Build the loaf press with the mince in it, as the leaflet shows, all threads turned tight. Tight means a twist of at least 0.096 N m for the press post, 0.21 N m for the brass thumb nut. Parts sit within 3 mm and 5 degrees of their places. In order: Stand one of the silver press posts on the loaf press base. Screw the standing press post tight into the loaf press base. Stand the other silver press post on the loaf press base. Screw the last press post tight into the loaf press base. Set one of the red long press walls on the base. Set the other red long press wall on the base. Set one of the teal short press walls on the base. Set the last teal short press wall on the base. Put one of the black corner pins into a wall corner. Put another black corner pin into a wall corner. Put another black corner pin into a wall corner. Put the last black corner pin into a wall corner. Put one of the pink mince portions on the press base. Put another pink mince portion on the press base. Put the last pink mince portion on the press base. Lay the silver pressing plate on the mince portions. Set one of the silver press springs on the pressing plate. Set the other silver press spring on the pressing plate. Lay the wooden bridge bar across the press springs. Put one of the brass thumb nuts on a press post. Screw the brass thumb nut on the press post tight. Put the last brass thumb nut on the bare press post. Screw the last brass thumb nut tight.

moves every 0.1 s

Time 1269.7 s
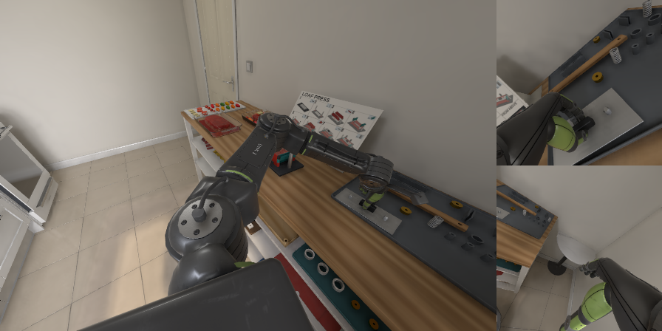C538 R585536184500600500594499533096t515488623i521606624m504606625r487607622l472604602e558533115 L606620349500600500419500441009t515466624i524442625m506442625r490460562l479461556e513555358 E571537

Lm500509496r500500497l500500498e497517502
Re500500499 Lr500499497l500500498e497517501
hold
Lr500499498l500499498
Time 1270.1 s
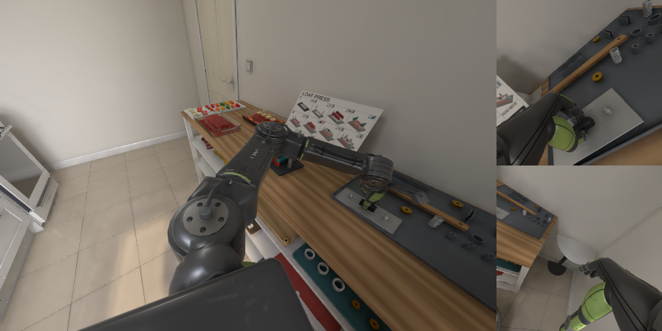C538 R585536184501600500594499533096t515488623i521606624m504606625r487607622l472604602e558533115 L606620349500600500419500441009t515466624i524442625m506442625r490459558l479460553e512561358 E571537

hold
hold
L499490500r499499499l500499499
L498480500
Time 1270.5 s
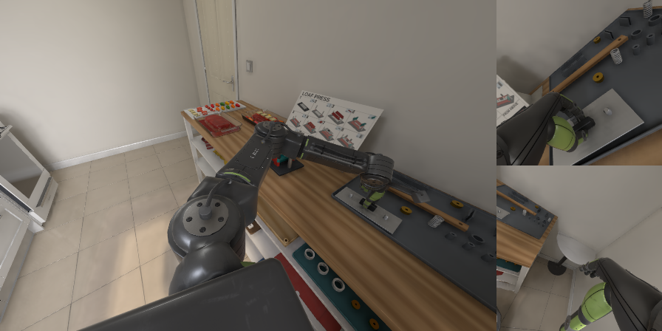C538 R585536184500600500594500533096t515488623i521606624m504606625r487607622l472604602e558533115 L605617349500600500419500441009t515466624i524442625m506442625r490459557l478459552e512560358 E571537

L494466503
L485458507500499500500r500498499l500499499
L472458514
L459466519500499500500
